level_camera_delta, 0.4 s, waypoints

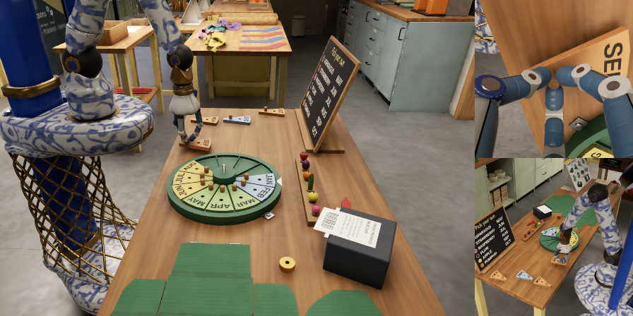R -160 489 982, 1 100 0, 74 0 -67, 7, tips 0 -11 146, 10 5 146, -10 6 146. Base. Camera 527, 0 50 87, 100 0 0

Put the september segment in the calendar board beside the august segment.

R517453471501457500493t500513493i482490488m517490489 B500500500
